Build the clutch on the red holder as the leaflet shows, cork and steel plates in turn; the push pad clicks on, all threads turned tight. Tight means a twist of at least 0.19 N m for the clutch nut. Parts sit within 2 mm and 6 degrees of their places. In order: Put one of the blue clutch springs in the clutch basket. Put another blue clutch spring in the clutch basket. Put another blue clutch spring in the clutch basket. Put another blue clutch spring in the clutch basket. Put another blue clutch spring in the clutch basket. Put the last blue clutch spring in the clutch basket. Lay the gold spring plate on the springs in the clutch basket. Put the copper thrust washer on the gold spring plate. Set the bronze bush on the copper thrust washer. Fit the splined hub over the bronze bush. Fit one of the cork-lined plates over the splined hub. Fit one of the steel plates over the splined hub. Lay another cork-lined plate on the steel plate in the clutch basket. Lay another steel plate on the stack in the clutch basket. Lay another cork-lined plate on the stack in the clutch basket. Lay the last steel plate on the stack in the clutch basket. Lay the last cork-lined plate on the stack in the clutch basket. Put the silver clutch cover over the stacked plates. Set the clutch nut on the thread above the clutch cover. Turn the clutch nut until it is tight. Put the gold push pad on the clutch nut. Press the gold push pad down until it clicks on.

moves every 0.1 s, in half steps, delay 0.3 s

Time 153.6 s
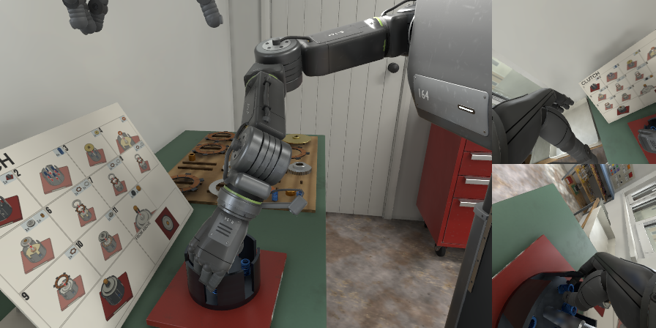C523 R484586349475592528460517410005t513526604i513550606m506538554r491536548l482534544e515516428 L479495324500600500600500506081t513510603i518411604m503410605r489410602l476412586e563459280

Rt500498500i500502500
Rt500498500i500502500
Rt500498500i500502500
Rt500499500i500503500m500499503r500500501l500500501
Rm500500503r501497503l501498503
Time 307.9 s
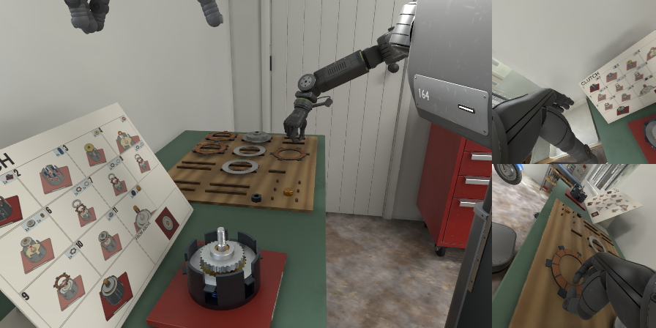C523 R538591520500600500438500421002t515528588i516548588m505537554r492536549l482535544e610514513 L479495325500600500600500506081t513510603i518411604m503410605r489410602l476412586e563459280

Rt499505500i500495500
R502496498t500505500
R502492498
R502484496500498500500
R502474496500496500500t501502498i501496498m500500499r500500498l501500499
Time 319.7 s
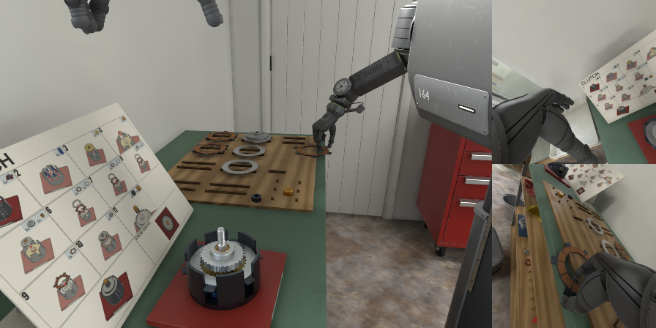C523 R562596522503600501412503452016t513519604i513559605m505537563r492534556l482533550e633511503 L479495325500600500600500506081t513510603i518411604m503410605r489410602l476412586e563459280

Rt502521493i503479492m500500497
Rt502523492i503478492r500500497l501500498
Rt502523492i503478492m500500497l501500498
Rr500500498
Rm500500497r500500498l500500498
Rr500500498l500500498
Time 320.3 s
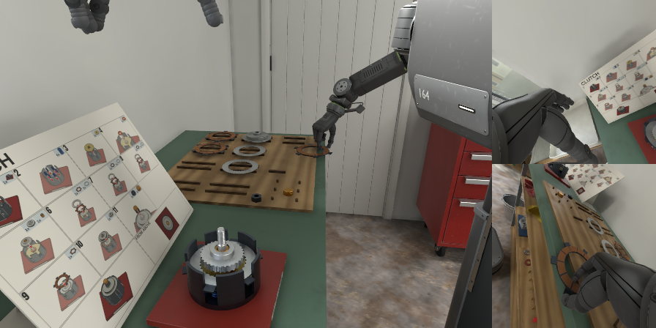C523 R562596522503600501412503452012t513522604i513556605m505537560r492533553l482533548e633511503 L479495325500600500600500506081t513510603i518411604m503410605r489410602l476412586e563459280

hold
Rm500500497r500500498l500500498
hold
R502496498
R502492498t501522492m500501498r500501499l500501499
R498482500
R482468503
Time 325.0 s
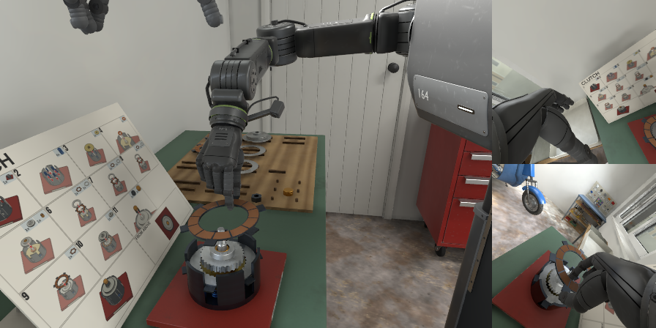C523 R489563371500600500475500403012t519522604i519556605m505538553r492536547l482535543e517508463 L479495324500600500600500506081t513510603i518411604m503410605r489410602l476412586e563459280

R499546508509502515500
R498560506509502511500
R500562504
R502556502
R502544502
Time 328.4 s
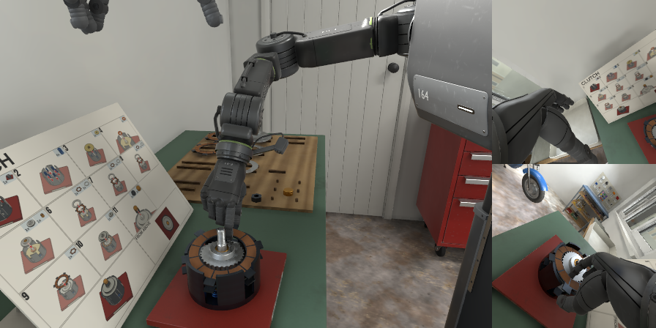C523 R488578372492599506474504404020t518516604i520560605m505538553r492536547l482535543e517514462 L479495324500600500600500506081t513510603i518411604m503410605r489410602l476412586e563459280

R502486500
R502470500i500507501
R502440500i500505500e496464504
R502418502t498498500i496498499m500499504r500500503l500499501e497448508
R502416502t496498500i494496499m500498506r500498505l500498504e496450504
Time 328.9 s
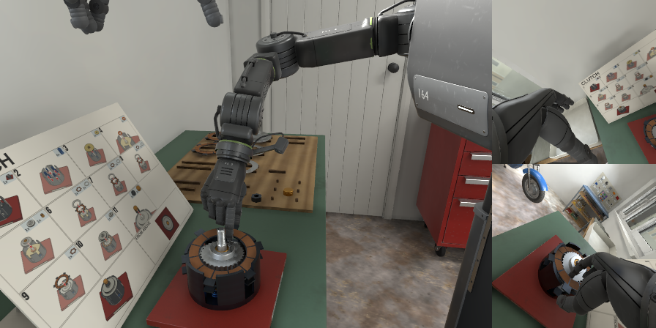C523 R488578372492599506474504404020t518516604i520560606m505538553r492536547l482535543e517514462 L479495325500600500600500506081t513510603i518411604m503410605r489410602l476412586e563459280

R502430502t496499500m500499507r500497504l500499503
R502456502t497500500i497499500m500500505r500499504l501499505
Rt498500500i498500500m500501504r500499504
Rr500500503l501500503
Rt499500500
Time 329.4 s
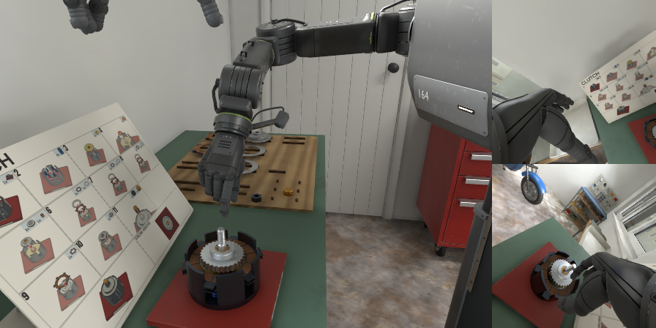C523 R488565372492599506474504404022t515515604i515563606m505536558r492534551l482533546e516507463 L479495324500600500600500506081t513510603i518411604m503410605r489410602l476412586e563459280

Rr500500501l500500501
hold
R502498504500502500500
R501498514500506500500
R496498532498512500500t500502500i500497500
R488500567498524500500t500503500
R480502601496538498500t500512498i501488497m500500499r500500498l500500499
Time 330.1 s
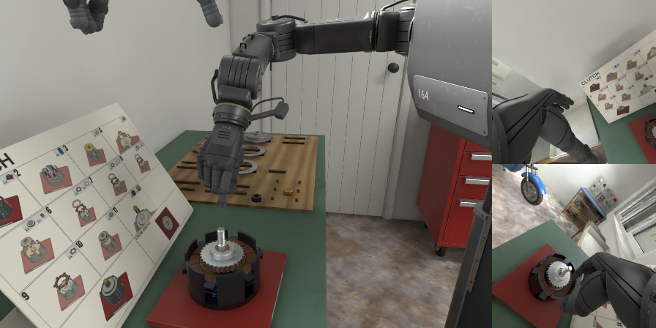C523 R488562372492599506474504404022t513515604i513563606m505537562r492534556l482533550e516505463 L479495324500600500600500506081t513510603i518411604m503410605r489410602l476412586e563459280

R476506630496548498500t500503500i500498500m499500500r500501500l500500501
R477508646496554498500t500508499i500491498m500500499r500500499l500500499e559500607
R482512653496558498500t500497501i499504501m500500501r500500501l500500501
R486516655496560498500
R494522657496562498500
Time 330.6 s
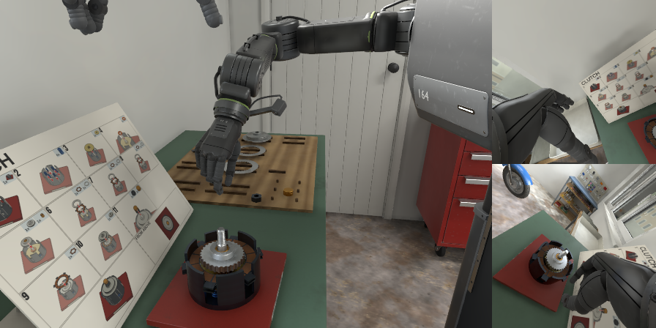C523 R485563385494600506458503409011t513523603i514555604m505537562r492534555l482533550e521506474 L479495324500600500600500506081t513510603i518411604m503410605r489410602l476412586e563459280

R502526656496562498500
R510530656496562498500
R518532655496560500500e595506574
R526536653496560500500
R531538650498560500500
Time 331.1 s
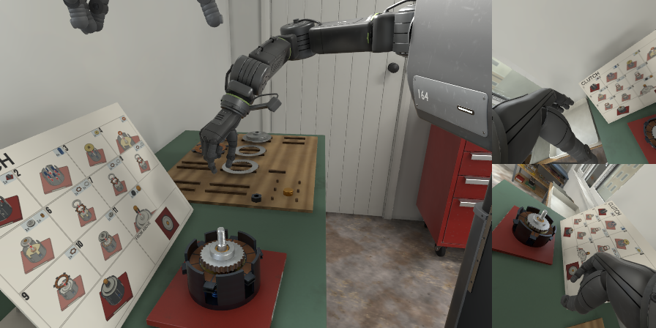C523 R482566415497600504426500433015t513520604i513559605m505537563r492534556l482533550e536508494 L479495324500600500600500506081t513510603i518411604m503410605r489410602l476412586e563459280

R539540648498560500500
R547542645498560502500
R553542643496560502500
R559544639496558502500
R562542632498556502500
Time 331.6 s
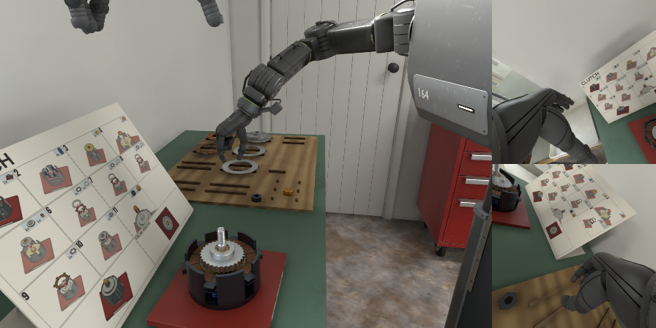C523 R487573445498600502405499468015t513520604i513559605m505537563r492534556l482533550e555509508 L479495325500600500600500506081t513510603i518411604m503410605r489410602l476412586e563459280

R564540622498552502500
R554532597498542502500
R540524570500530502500
R525514541
R511506519
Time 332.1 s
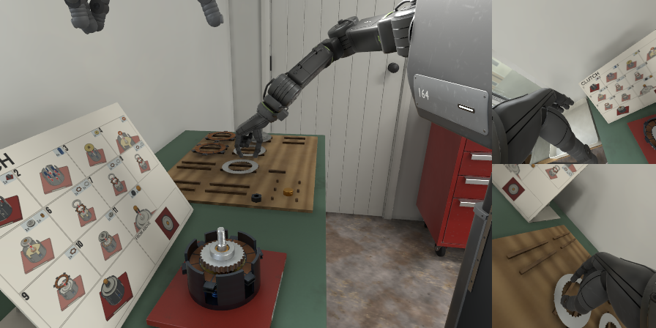C523 R496581469497600501400497503016t513520604i513559605m505537563r492534556l482533550e575507515 L479495325500600500600500506081t513510603i518411604m503410605r489410602l476412586e563459280

hold
R502500502500502500500
R502498500
hold
R502500498
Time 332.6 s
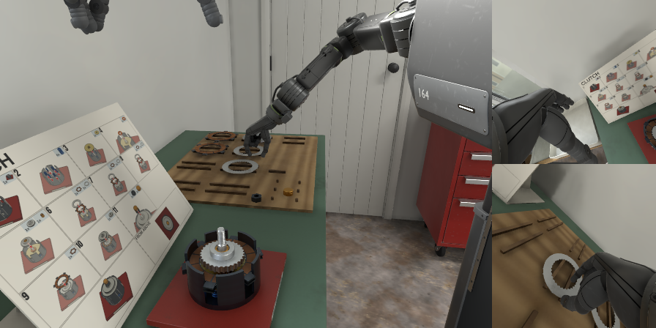C523 R502585481496600501402496520016t513520604i513559605m505537563r492534556l482533550e580505516 L479495325500600500600500506081t513510603i518411604m503410605r489410602l476412586e563459280

R500506496500498500500
R500514492
R497526488
R495536486500498500500
R495542488
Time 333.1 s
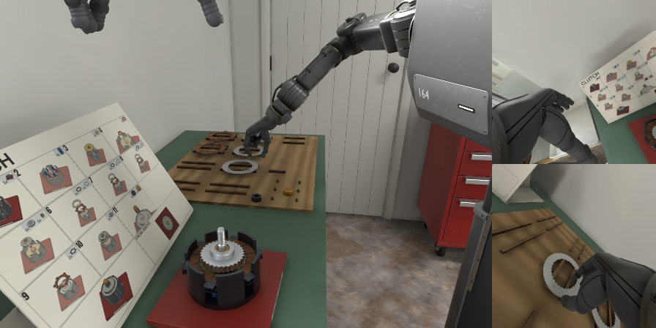C523 R502586481496600500402496520016t513520604i513559605m505537563r492534556l482533550e580506516 L479495325500600500600500506081t513510603i518411604m503410605r489410602l476412586e563459280

R497540490500498500500
R500530494
R502520496
hold
hold
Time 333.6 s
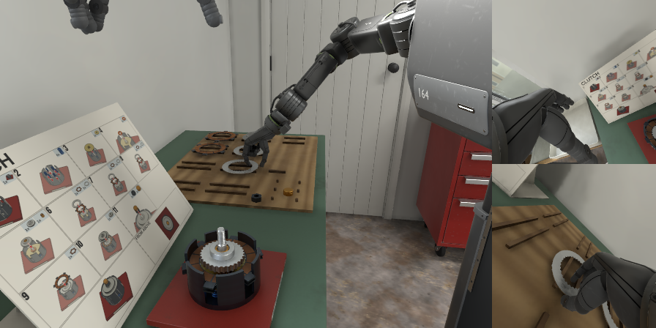C523 R501592479497600500402497519016t513520604i513559605m505537563r492534556l482533550e575508515 L479495325500600500600500506081t513510603i518411604m503410605r489410602l476412586e563459280

hold
Rt500505500i500496500
hold
Ri500495500
Rt500505500i500495500
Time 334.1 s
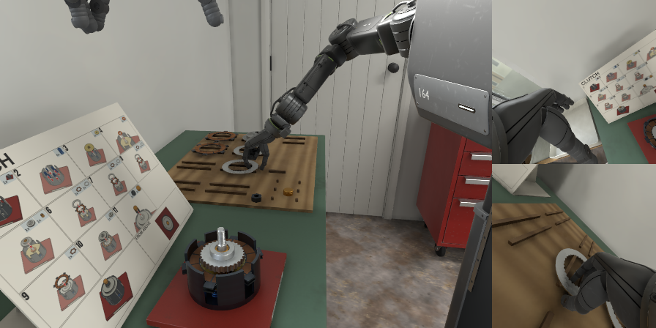C523 R501594478497600500402497518015t513520604i513559605m505537563r492534556l482533550e574509515 L479495325500600500600500506081t513510603i518411604m503410605r489410602l476412586e563459280

Ri500495500
Rt500505500i501495500
Rt500506500i500498500
Rt500504499i500496499l500500499
Rt501509497i501492497m500500497r500500498l500500498
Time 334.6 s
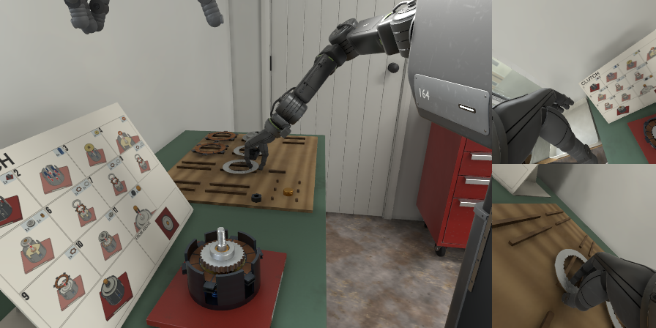C523 R501594478497600500402497518008t513524605i513552606m505537563r492534556l482533550e574509515 L479495325500600500600500506081t513510603i518411604m503410605r489410602l476412586e563459280

Rl501500498
Rt500510498i501492498r500500497l501500498
Rm500500497l501500498
Rt500505499r500500498
Rm500500497r500500498l500500498
Rt501503499i501497499m500500497r500500498
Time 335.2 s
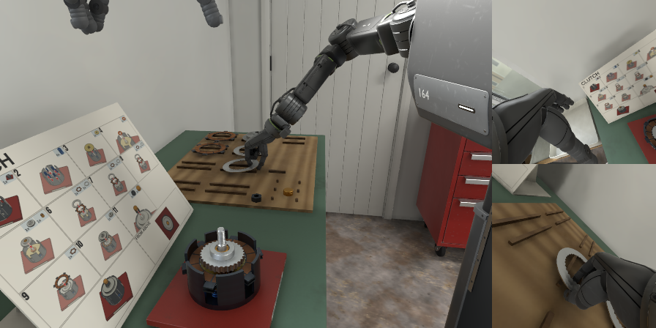C523 R501595478497600500402497518000t513531603i514545604m505537560r492534553l482533548e574509514 L479495325500600500600500506081t513510603i518411604m503410605r489410602l476412586e563459280

Rr500500498l500500498
Rm500500498r500501498l500501499
Ri500497499l500501499
hold
Rr499501499l500501499
R500500498
Rt501503499
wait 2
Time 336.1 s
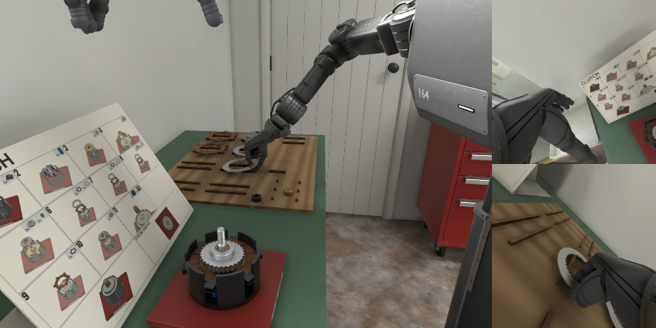C523 R501595478497600500402497518000t513532603i514544604m505537554r491535549l482534544e574509515 L479495325500600500600500506081t513510603i518411604m503410605r489410602l476412586e563459280

R500488498
R498474498
R490450501
R480430503
R464416506
R450414509
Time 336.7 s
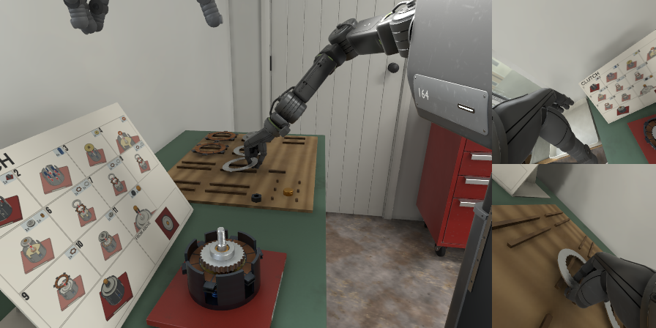C523 R500593478497600500402497518000t514532603i514544604m505537554r491535548l482535544e574509515 L479495325500600500600500506081t513510603i518411604m503410605r489410602l476412586e563459280

R437418512t499502499
R427422513
R429420510
R434416502500498500500t500502500
R451416481500490502500
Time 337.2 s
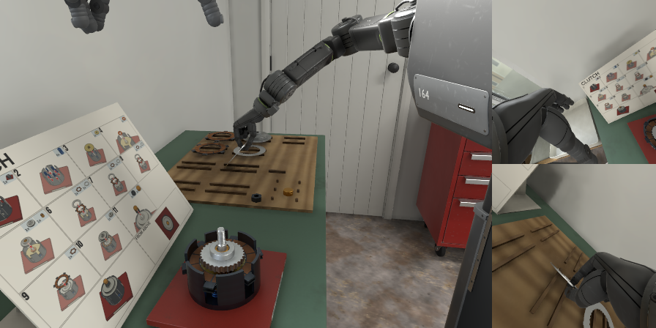C523 R492578480497600500402497518000t513533603i514544604m505537554r491535548l482535544e575506515 L479495325500600500600500506081t513510603i518411604m503410605r489410602l476412586e563459280

R467420454500484502500e468490494
R483432419500474504500t500502500i500498500e463492490
R493444392500466504500e457490489
R500454374500460504500
R504458366500458504500t501503499i501497499
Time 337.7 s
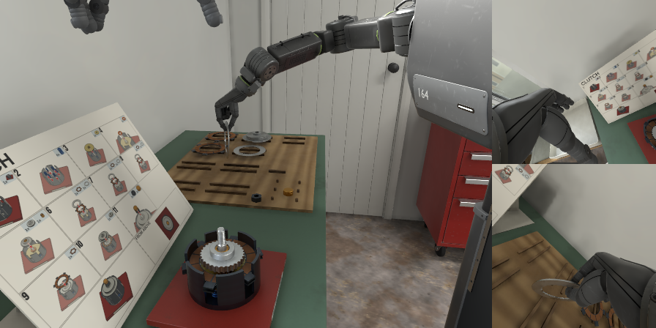C523 R481563477497600500401497514000t513534603i514543603m505537554r491535548l482535544e570505514 L479495325500600500600500506081t513510603i518411604m503410605r489410602l476412586e563459280

R505460363500458504500t501504499i501496499
R505462361500458504500
R505464361498458504500
R505466361498456504500
R505470359498456504500t500504499e423492457
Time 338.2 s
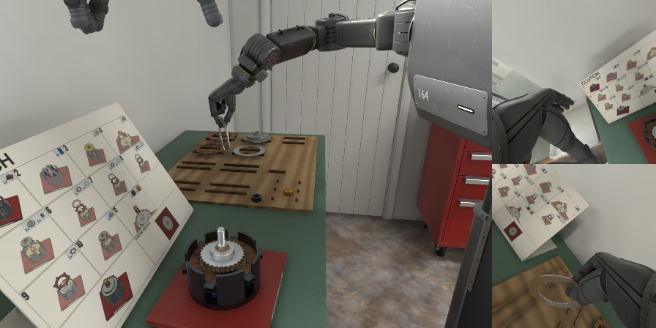C523 R480554453494600500401494487000t513535603i515542604m505537554r491535548l482535544e561504511 L479495325500600500600500506081t513510603i518411604m503410605r489410602l476412586e563459280

R505472359496456504500
R505476359496456504500i500496499
R505478359496456504500
R507480359496456504500
R505482359496456504500t501505498i501495498e421492421
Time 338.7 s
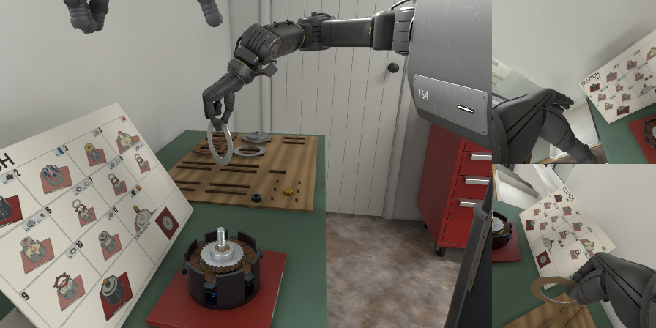C523 R480548426492600497409491460000t513536603i515542604m505537554r491535548l482535544e546503503 L479495325500600500600500506081t513510603i518411604m503410605r489410602l476412586e563459280

R505486359496456504500
R505490359496456504500
R505492359496456504500
R505494359496456502500
R505496359496456502500
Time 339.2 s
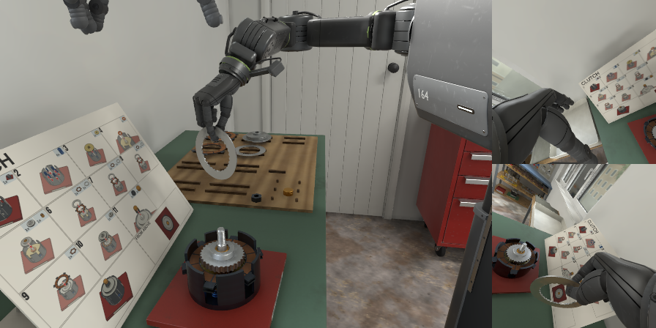C523 R481545399491599493425489435000t513536603i515541604m505537554r491535548l482535544e531503489 L479495325500600500600500506081t513510603i518411604m503410605r489410602l476412586e563459280

R505496359496456502500e449502391
R503498360494456504500e455504385
R503498362494458504500
R504498366494458502500
R504496373494460502500
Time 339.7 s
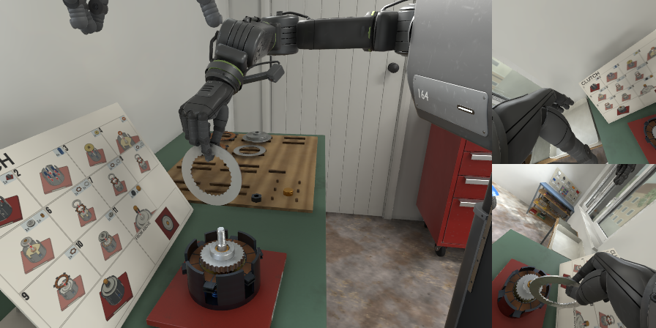C523 R482544371493599489448487416000t513536603i515541604m505537554r491535548l482535544e519503470 L479495324500600500600500506081t513510603i518411604m503410605r489410602l476412586e563459280

R504498398494468502500
R503498426496476502500
R501498458
R501498482
hold
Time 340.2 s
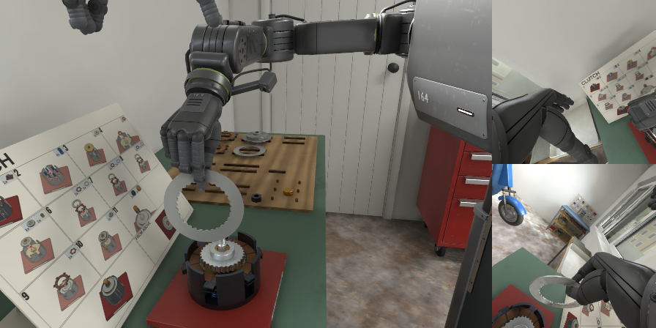C523 R482544346496599484472484405000t513536603i515541604m505537554r491535548l482535544e513505448 L479495324500600500600500506081t513510603i518411604m503410605r489410602l476412586e563460280

hold
hold
hold
Rt502505499
hold
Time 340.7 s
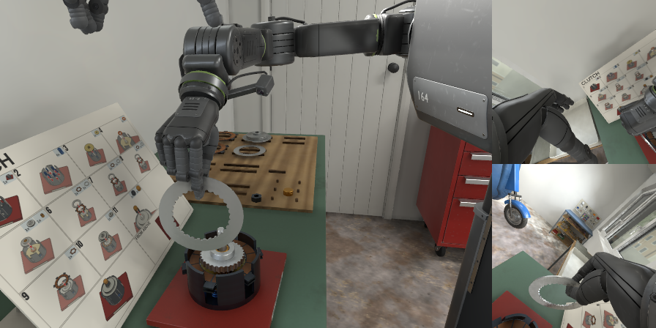C523 R482544342496599484476483404000t513536603i515541604m505537554r491535548l482535544e513506442 L479495324500600500600500506081t513510603i518411604m503410605r489410602l476412586e563459280

R502498506
hold
hold
hold
hold
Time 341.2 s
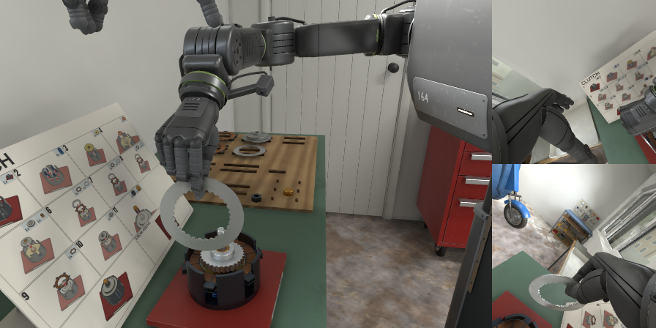C523 R482544342496599483476483405000t513536604i515541604m505537554r491535548l482535544e513506442 L479495324500600500600500506081t513510603i518411604m503410605r489410602l476412586e563460280

R502510504
R502524504
R500548508e502520502
R501566512
R503572522
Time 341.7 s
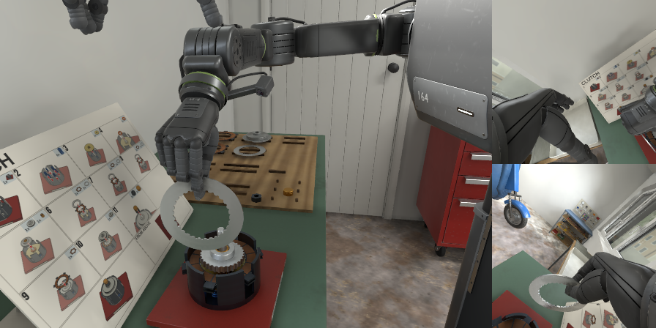C523 R482545342496599483476483405000t513536604i515541604m505537554r491535548l482535544e513507443 L479495324500600500600500506081t513510603i518411604m503410605r489410602l476412586e563460280

R508568536
R513552551
R518540565
R521532575
R523532577
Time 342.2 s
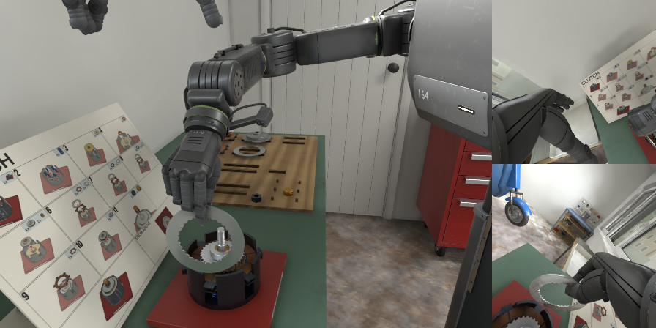C523 R482557346496599483476483405000t513536604i515541604m505537554r491535548l482535544e513512445 L479495324500600500600500506081t513510603i518411604m503410605r489410602l476412586e563459280

R521536575
R520542569
R518550561e519520551
R515556549e518524539
R512558535e513524523
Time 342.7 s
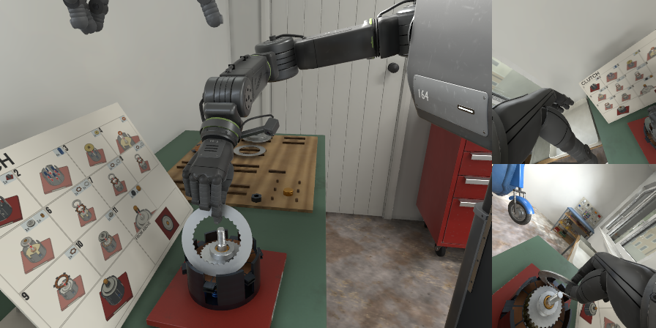C523 R485564358495598483476483405000t514536604i515541604m505537554r491535548l482535544e516516458 L479495324500600500600500506081t513510603i518411604m503410605r489410602l476412586e563459280

R507554522e511524511
R505542512t501506498
R502528506
R502516502
hold
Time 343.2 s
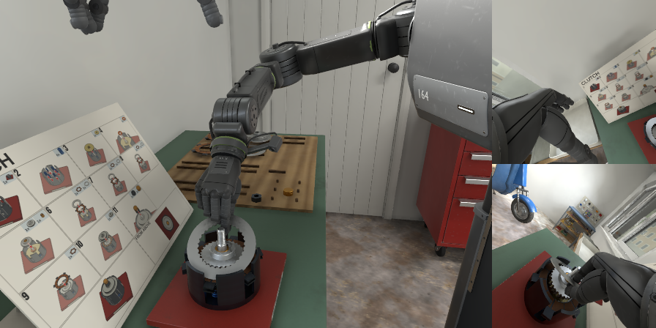C523 R487575367496598483476483405000t514535604i514543605m505537554r491535548l482535544e519521465 L479495324500600500600500506081t513510603i518411604m503410605r489410602l476412586e563459280

hold
hold
hold
hold
hold
